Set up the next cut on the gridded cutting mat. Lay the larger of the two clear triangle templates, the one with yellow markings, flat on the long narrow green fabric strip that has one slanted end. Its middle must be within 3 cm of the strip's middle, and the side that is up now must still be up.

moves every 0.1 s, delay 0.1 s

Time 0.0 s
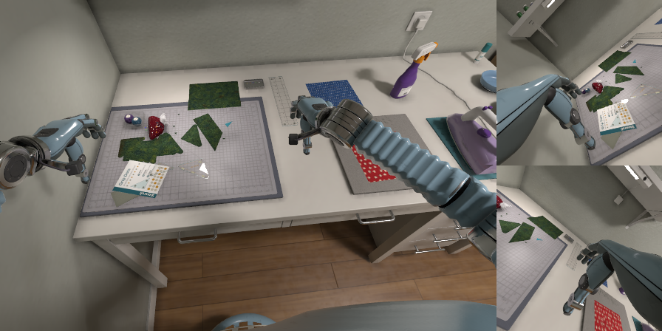C554 R535632374500600500489500599108t516523626i525655627m507655627r489656622l472656603e592587281 L405622345500600500511500401108t516477626i525345627m507345627r489344622l472344603e396594235 E494554

hold
E504489
E513464
E523434
E531413
E531412
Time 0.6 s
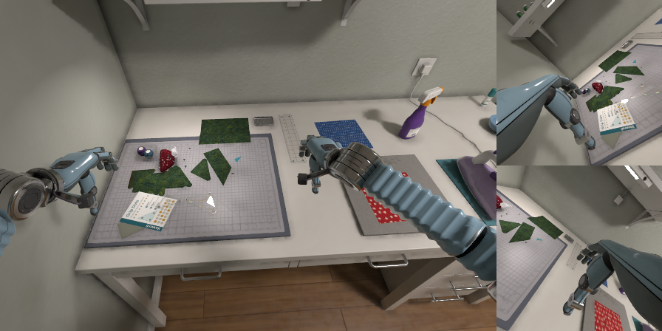C544 R543635369500600500495500600108t516523626i525655627m507655627r489656622l472656603e595590273 L412626349500600500505500400108t516477626i525345627m507345627r489344622l472344603e396597239 E497544

E523434
hold
hold
hold
hold
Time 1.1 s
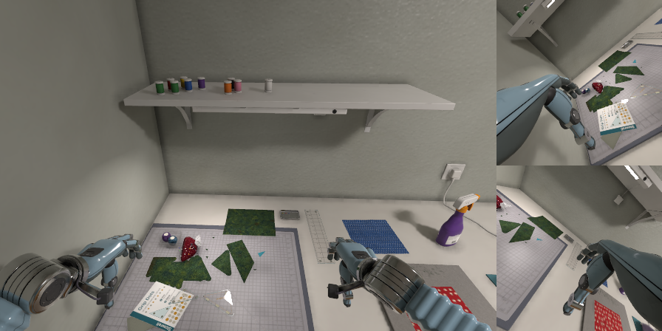C528 R557641362500600500505500600108t516523626i525655627m507655627r489656622l472656603e598596261 L424632354500600500495500400108t516477626i525345627m507345627r489344622l472344603e398603247 E503528

hold
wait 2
Le507506500
Le518515500
Le525521500
Le528521501
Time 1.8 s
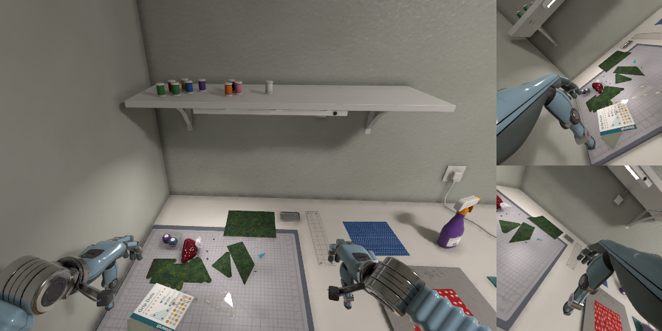C528 R557642362500600500505500600108t516523626i525655627m507655627r489656622l472656603e599596261 L425632355500600500495500400108t516477626i525345627m507345627r489344622l472344603e401606247 E503528

Le529519503
Le522513503
hold
hold
R498498500 L500498501
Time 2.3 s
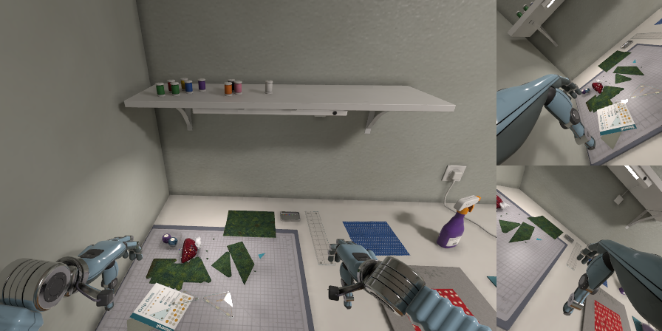C528 R557642362500600500505500600108t516523626i525655627m507655627r489656622l472656603e598596261 L424632355500600500495500400108t516477626i525345627m507345627r489344622l472344603e413614248 E503528

R490492502500499500500 L502491508501500500500
R481485506501497500500 L505483516502499500500
R472478509501496500500 L507475524502498500500
R465473511501496500500 L508469529502498500500
R463471511502496501500 L508465531503498500500
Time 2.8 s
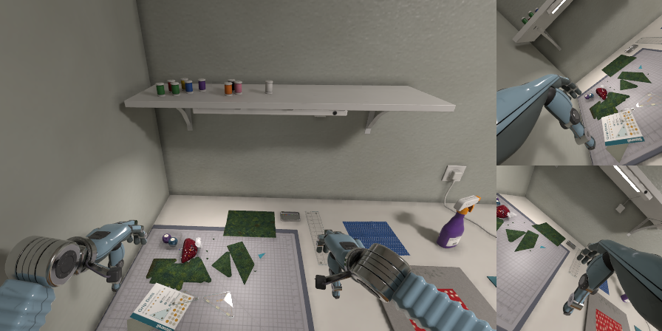C528 R547634365500600501501499600108t516523626i525655627m507655627r489656622l472656603e596596266 L427623363500600502497502400108t516477626i525345627m507345627r489344622l472344603e414612256 E503528

R462472511502495501500 L508464530504499500500
R462472511501495500500 L508463528504499500500
R462472511501495500500 L507463527504498501500
R461473512502495501500e480489526 L506463527504498501500
R461474512502495501500 L506462526504498500500
